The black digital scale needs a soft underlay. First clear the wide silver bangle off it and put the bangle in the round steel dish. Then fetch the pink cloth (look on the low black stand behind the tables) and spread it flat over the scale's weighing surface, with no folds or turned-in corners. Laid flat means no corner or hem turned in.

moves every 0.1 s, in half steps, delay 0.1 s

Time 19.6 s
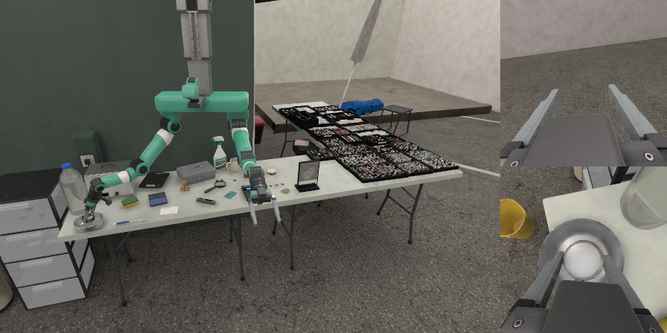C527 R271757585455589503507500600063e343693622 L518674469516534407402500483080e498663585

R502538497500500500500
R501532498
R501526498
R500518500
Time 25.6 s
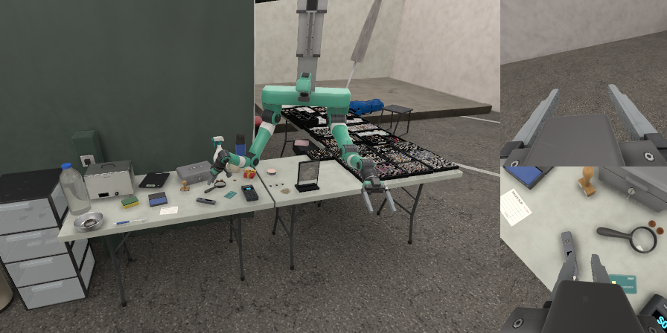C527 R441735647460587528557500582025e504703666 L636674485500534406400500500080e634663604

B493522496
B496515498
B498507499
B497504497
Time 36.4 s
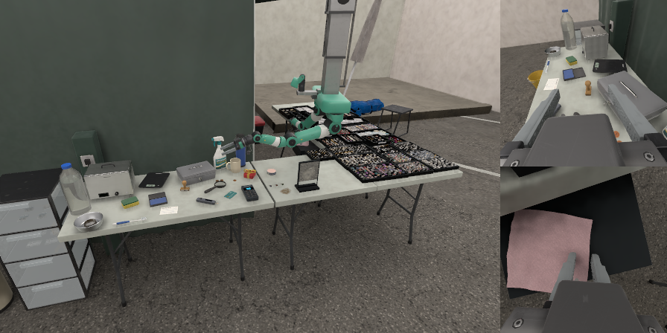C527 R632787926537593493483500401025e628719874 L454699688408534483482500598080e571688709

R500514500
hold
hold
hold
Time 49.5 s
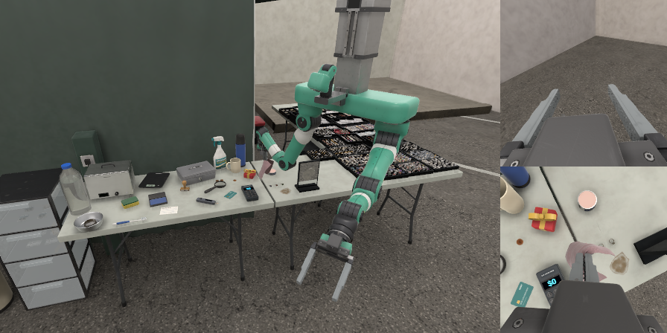C527 R528715688511591541596500474002e555687625 L541649371448534421416500555080e606638470

B506490508
B511481516
B516471523
B521463530
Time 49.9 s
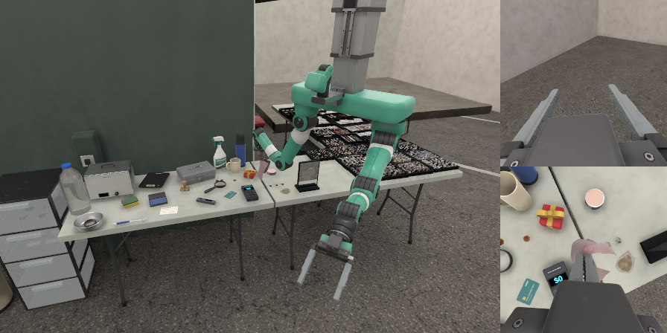C527 R520715687510591541597500476002e550687624 L542649371451534420415500552080e604638471

B525455535
B529449540
B532444544
B535441548
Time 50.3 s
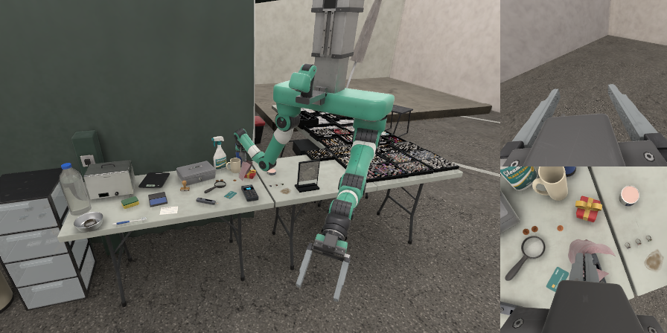C527 R487715683506591542599500486002e527687624 L541649370459534415410500544080e595638476

B537438551
B538436552
B538436552
B537437550
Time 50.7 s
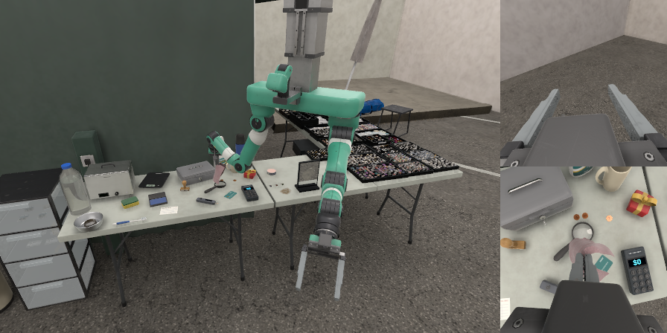C527 R449715673501591542600500499002e492687618 L542649369470534411405500532080e580638481

B535440548
B533444545
B530449542
B526455537
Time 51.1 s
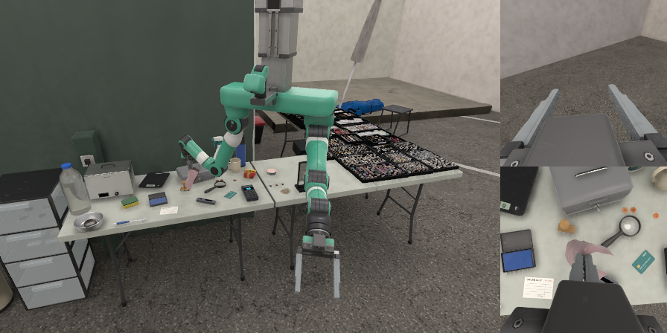C527 R405714654495591542599500513002e458687608 L541649368483534408402500518080e564638484

B521462530
B517470523
B512478517
B507488510
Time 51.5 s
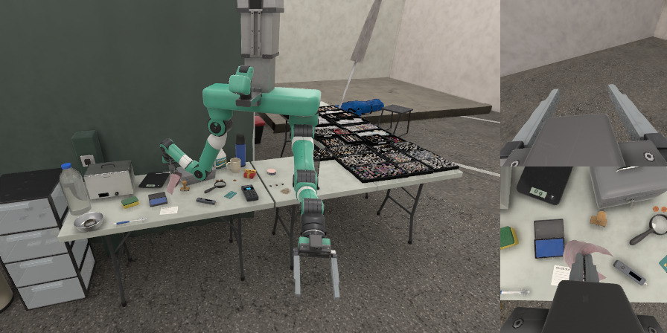C527 R382714641491591541598500521002e437687599 L541649367491534406400500510080e554638485

B501494504
B496492499
B492483497
B488473495
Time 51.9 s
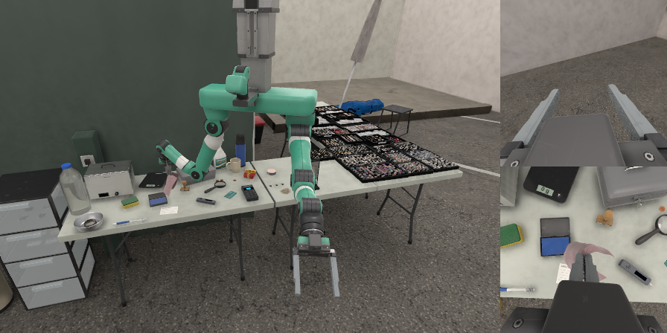C527 R379715640491591541597500523002e433687597 L541649367492534406400500508080e551638486

B485463494
B481454492
B478446491
B475440490
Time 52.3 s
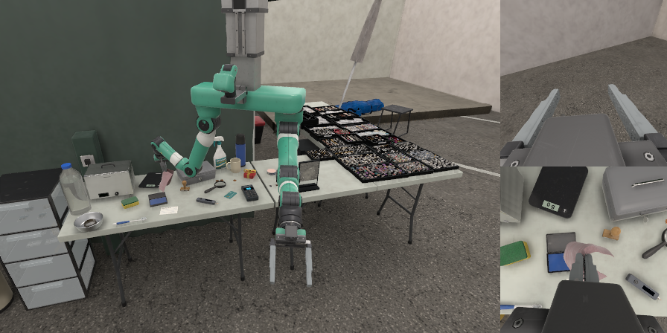C527 R369715651491591541598500521002e422687608 L527649376491534407401500510080e538638494

B473436490
B472434489
B471432489
B471432489
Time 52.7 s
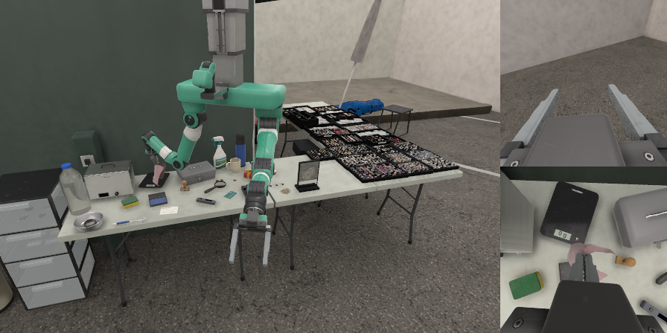C527 R347715676493591542598500518002e402687628 L496649396488534407401500513080e515638511

B472434489
B473438489
B475442490
B478448491
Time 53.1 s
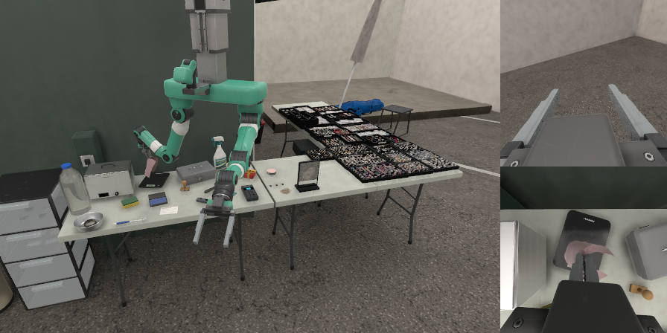C527 R329715700494591542599500515002e382687650 L469649415485534407401500516080e491638530

B482455493
B485464494
B488475496
B491487497
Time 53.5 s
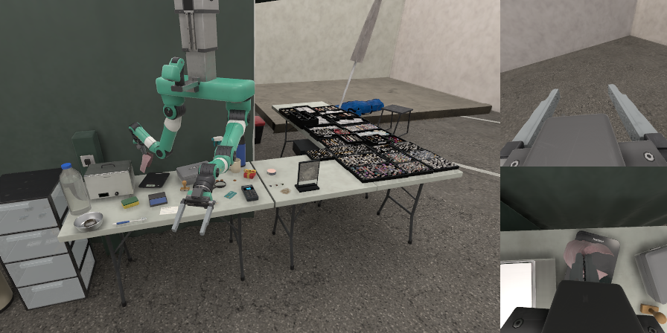C527 R317714715495591542599500513002e368687666 L451649428483534408402500518080e474638543

hold
hold
hold
hold
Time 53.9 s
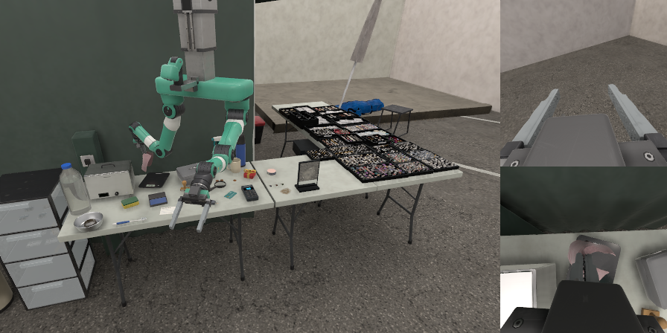C527 R316715718495591542599500513002e366687670 L450649430483534408402500519080e472638546

hold
hold
hold
hold
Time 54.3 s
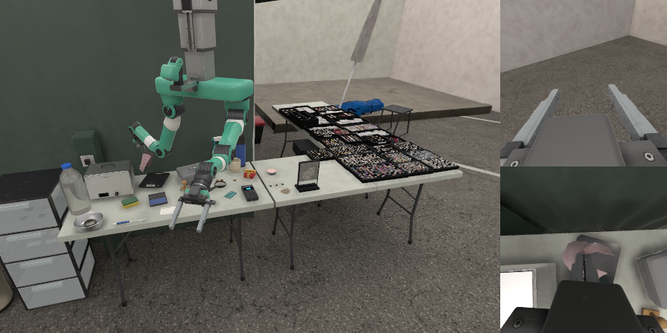C527 R316715718495591542599500513002e366687669 L450649430483534408402500519080e472638546

hold
hold
hold
hold
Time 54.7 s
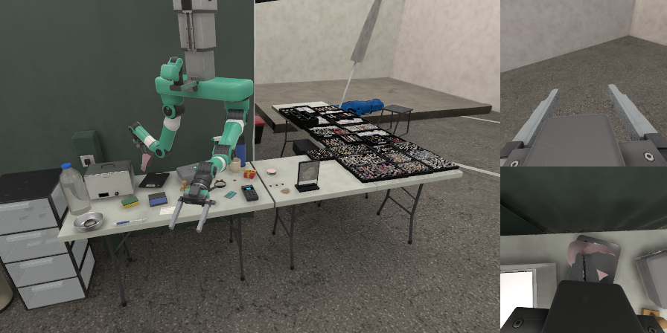C527 R316715718495591542599500513002e366687669 L450649430483534408402500519080e472638546

hold
hold
hold
R493510496498504499500
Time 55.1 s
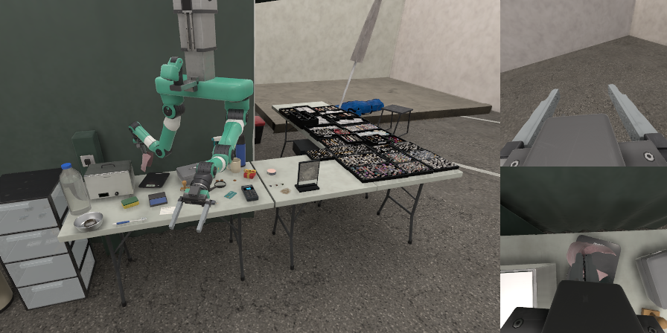C527 R316715718495591542599500513002e366687669 L450649430483534408402500519080e472638546

R484524492497510501500
R467544484494522501500
R454560478493528500500
R454560478493528500500
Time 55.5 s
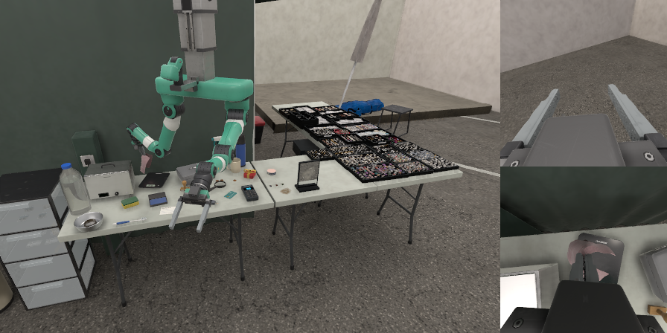C527 R313719716498591541600500506002e365686669 L450649430483534408402500519080e472638546

R461548483493522500500
R479530489496514502500
R490514494
hold
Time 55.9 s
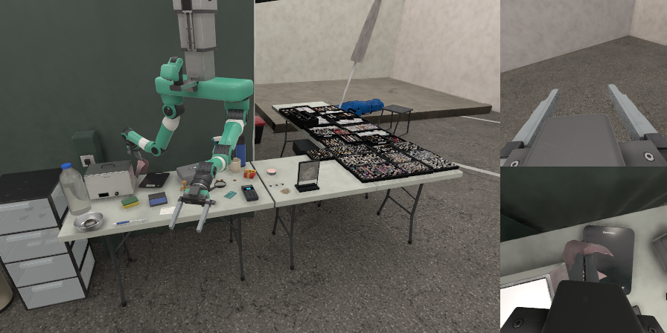C527 R308726714503593538600500494002e359684670 L450649430483534408402500519080e472638546

hold
hold
hold
hold
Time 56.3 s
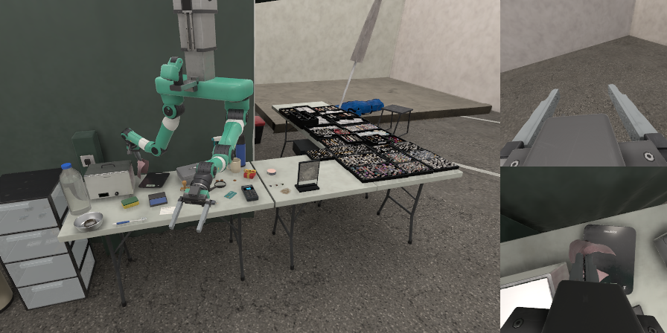C527 R307726713502593538600500493002e359684669 L450649430483534408402500519080e472638546

hold
hold
hold
hold
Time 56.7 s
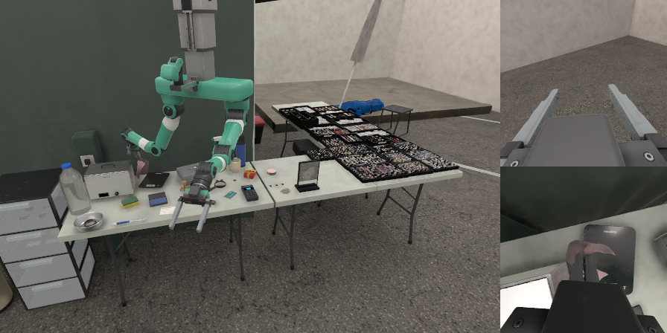C527 R307726713502593538600500493002e359684669 L450649430483534408402500519080e472638546

hold
hold
R504512500
R510526499
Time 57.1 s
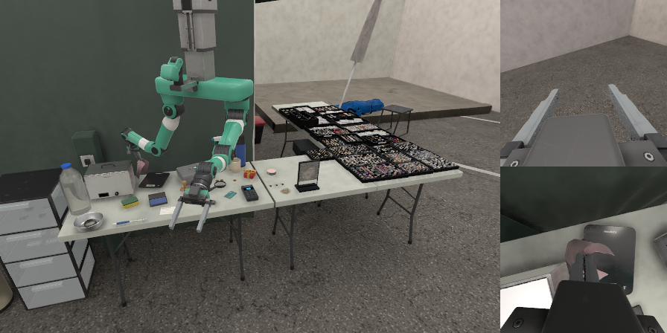C527 R307726713502593538600500493002e359684669 L450649430483534408402500519080e472638546

R524542496498500499500
R536548495498498499500
R551546494
R560540495
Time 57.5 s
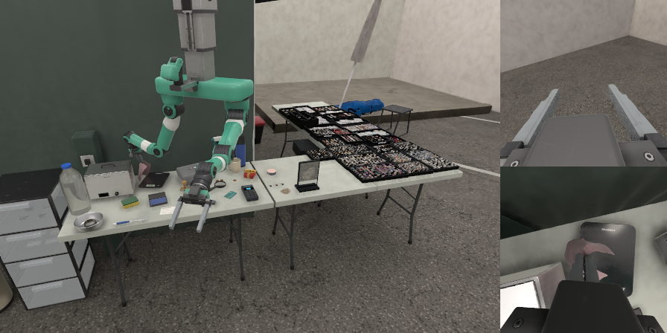C527 R310731713503593537600500493002e362686669 L450649430483534408402500519080e472638546

R566536497
R567536499
R565538498
R564540500
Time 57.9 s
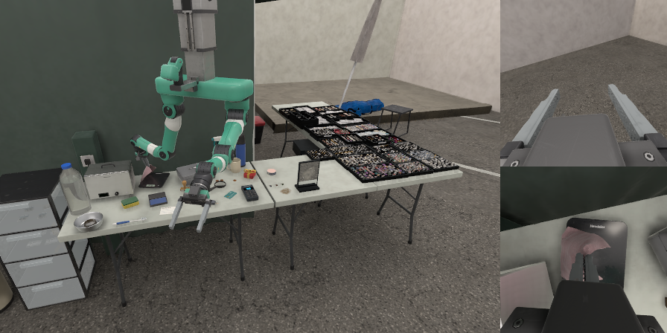C527 R321739712502593537600500494002e372690666 L450649430483534408402500519080e472638546

R561544501
R558548501
R554552501
R548556502
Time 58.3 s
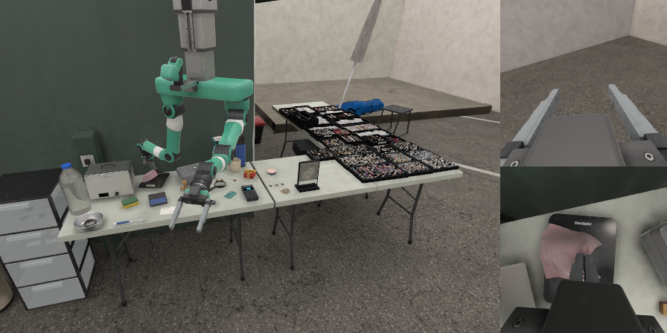C527 R330745713502593537600500494002e381692663 L450649430483534408402500519080e472638546

R540560504
R533560504
R526554504
R522544502
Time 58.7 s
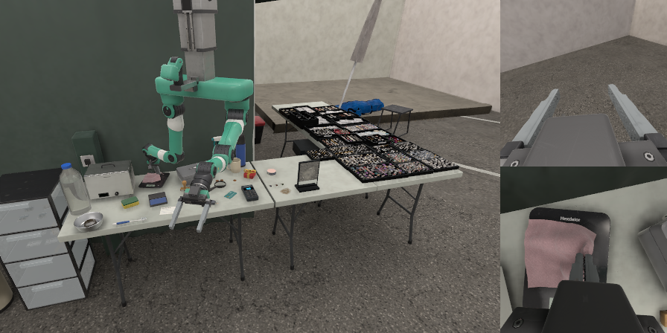C527 R337755713503593537600500494002e387693660 L450649430483534408402500519080e472638546

R521534501
R517526499
R513516499
R507508500
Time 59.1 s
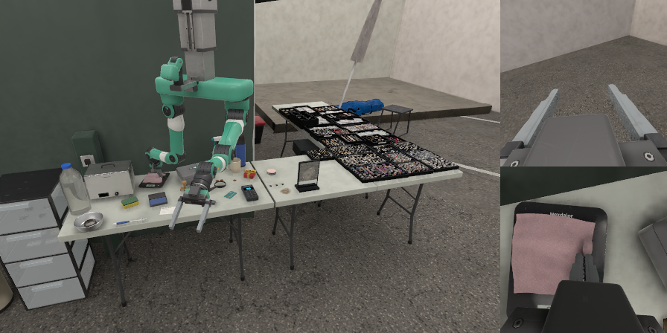C527 R341761713502593537600500494002e389693659 L450649430483534408402500519080e472638546

hold
hold
hold
R500500500500500500533
hold
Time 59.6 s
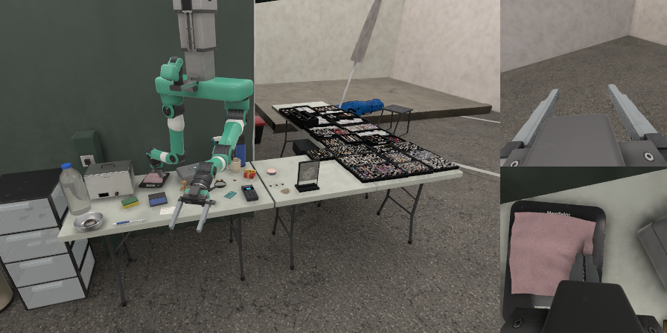C527 R341761713503593537600500494002e390693659 L450649430483534408402500519080e472638546

hold
hold
hold
hold
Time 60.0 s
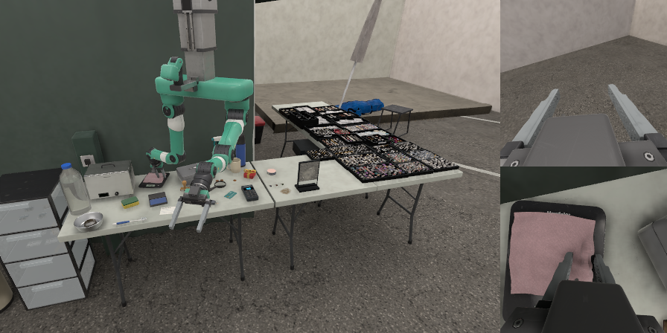C527 R341761713502593537600500494035e390693659 L450649430483534408402500519080e472638546

R500492500500500500525
R500482500
R500474500500506500500
R502474501501516498500
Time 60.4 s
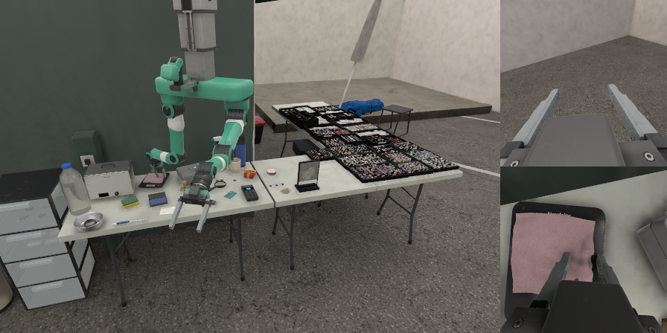C527 R341760713502593537600500494050e390693659 L450649430483534408402500519080e472638546

R503480502503528499500
R505488503504538498500
R505494503504546498500
R506496501503548495500
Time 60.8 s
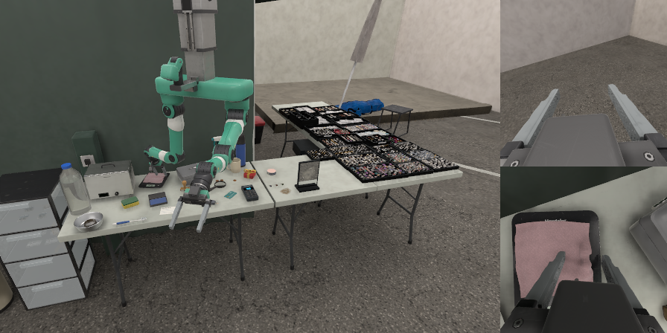C527 R342757714509592537598499479060e388693660 L450649430483534408402500519080e472638546

R504498500502550497500
R506498501503550495500
R507498500504550498500
R506498501505550496500
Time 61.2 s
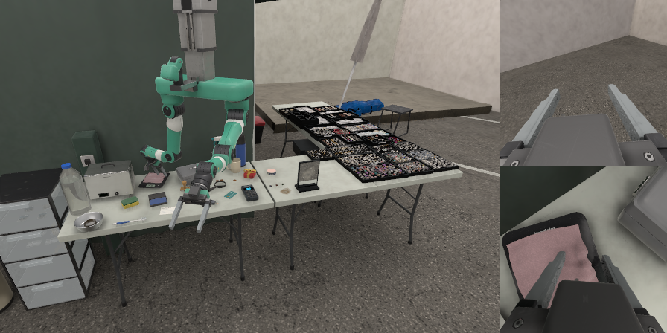C527 R343756714521591535588498453060e382692663 L450649430483534408402500519080e472638546

R504498500504548498500
R504498500504548498500
R506498499504548498500
R506498499502550497500
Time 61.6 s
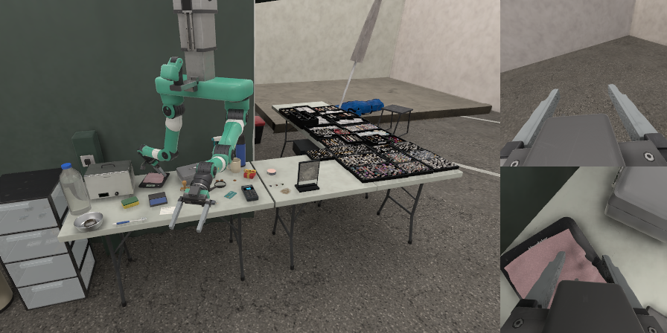C527 R343756714531590530573498432060e376691666 L450649430483534408402500519080e472638546

R506498499503550495500
R506498499503550495500
R504498498504548498500
R504498498504548498500
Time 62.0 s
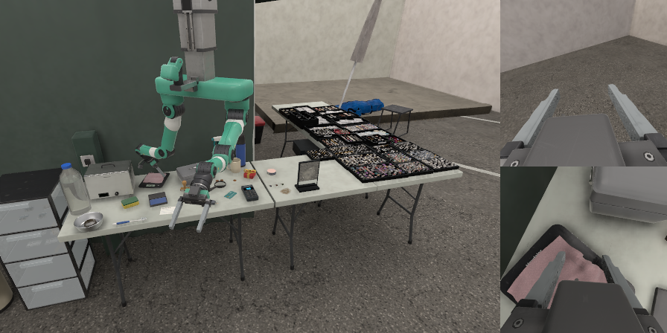C527 R344756714539589523554498416060e370688670 L450649430483534408402500519080e472638546

R504498498504548498500
R504498498502548497500
R504500498502542497500
R501506498501534498500
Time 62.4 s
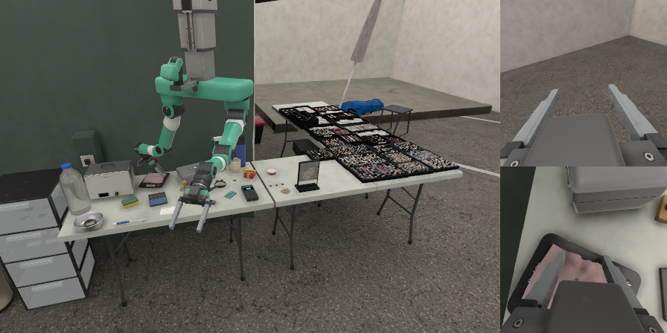C527 R345756713546588512527499404060e365686674 L450649430483534408402500519080e472638546

R501512498503524499500
R500518500
R500524500
R500526500500502500500
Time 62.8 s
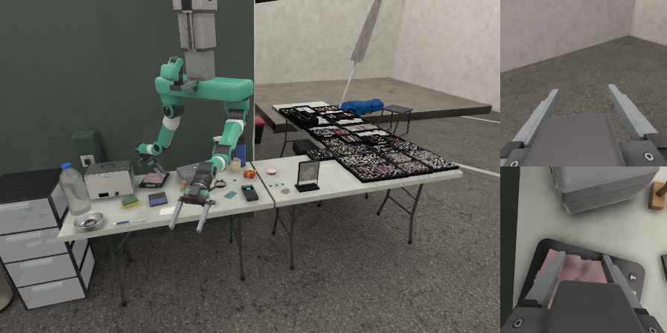C527 R345757713548588507514500401060e362683677 L450649430483534408402500519080e472638546

R500526500
R498524499
R500520500
hold
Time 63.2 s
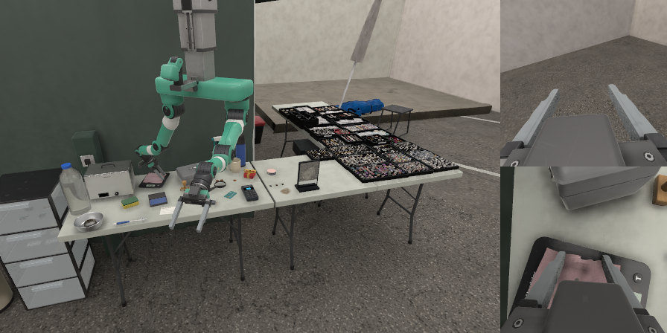C527 R345762713548587507513500401060e360682679 L450649430483534408402500519080e472638546

hold
hold
hold
R500502500
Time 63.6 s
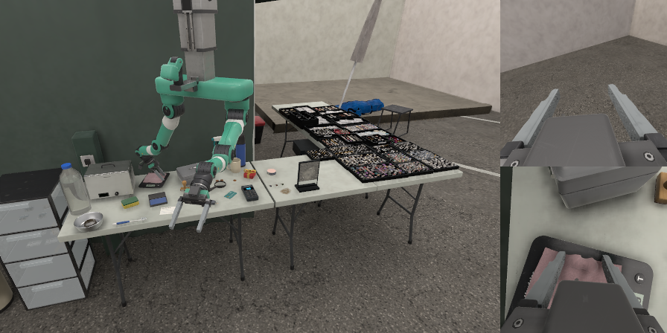C527 R345762713548588507513500401060e359681679 L450649430483534408402500519080e472638546

R500504500
hold
hold
hold
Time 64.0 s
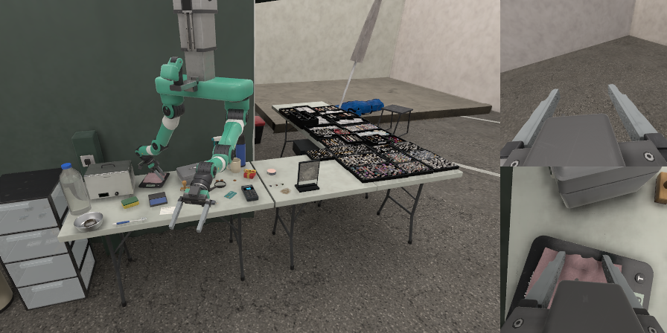C527 R345762713548588507513500401060e359681679 L450649430483534408402500519080e472638546

R501502498500500500512
R501500498
R500492500
R501482498
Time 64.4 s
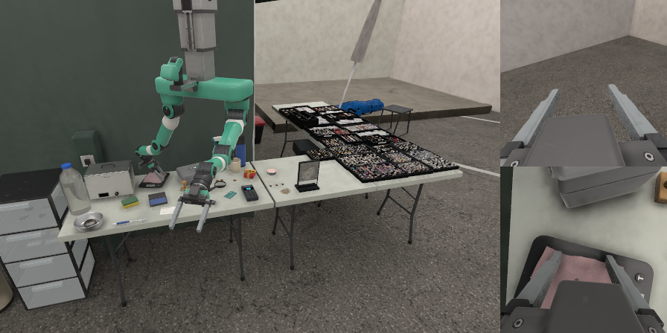C527 R345762713548587507513500401072e359681679 L450649430483534408402500519080e472638546

R498466499500496500500
R496456500500490500508
R490452496500480500500
R486452496500470500500
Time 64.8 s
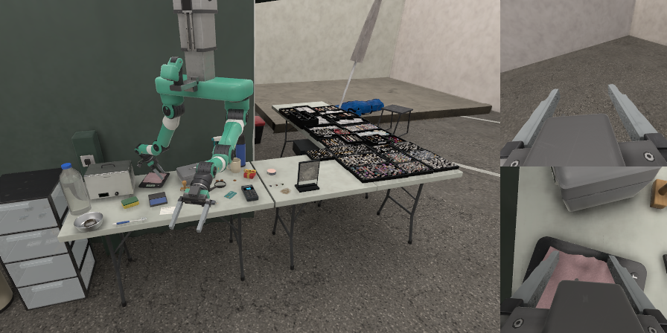C527 R344757713548588508516500401080e361683678 L450649430483534408402500519080e472638546

R482450496499462502500
R477450495499456502500
R478452493499456502500
R480456494500460500500
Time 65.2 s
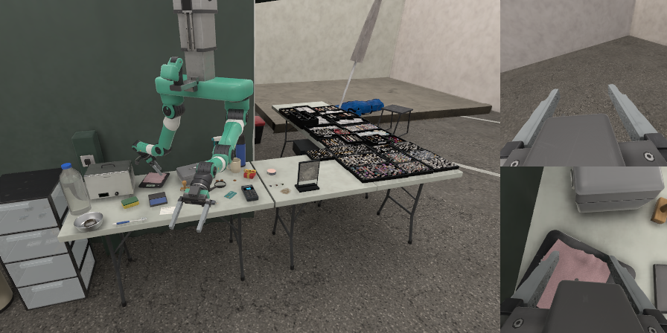C527 R341749712544588517536500407080e364686673 L450649430483534408402500519080e472638546

R483466497500470500500
R489476498500478500500
R494486499
hold
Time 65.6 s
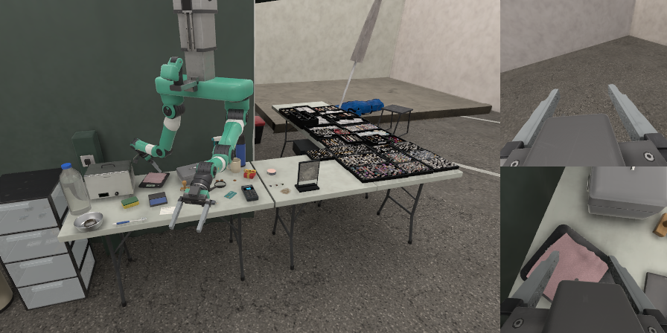C527 R339744712540588524551500414080e366687670 L450649430483534408402500519080e472638546

hold
hold
hold
hold
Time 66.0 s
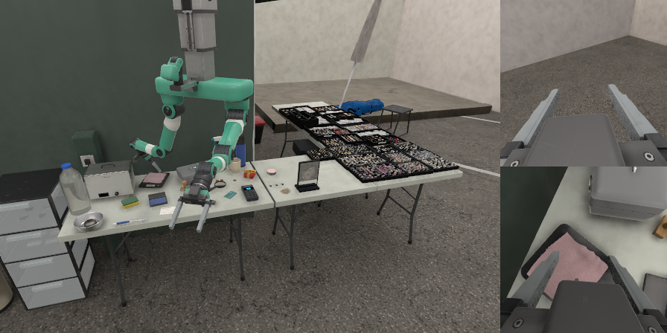C527 R339743712540588525553500415080e367687670 L450649430483534408402500519080e472638546

hold
hold
hold
hold
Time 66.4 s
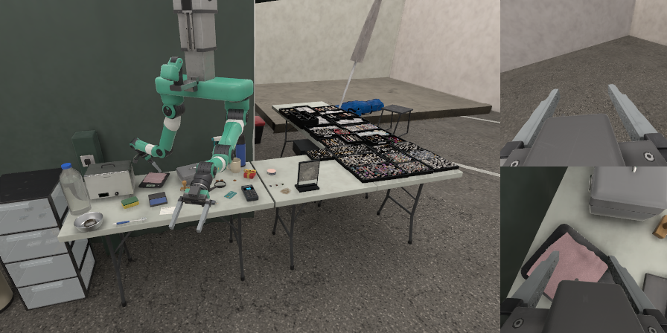C527 R339743712540588525553500415080e367687670 L450649430483534408402500519080e472638546

done
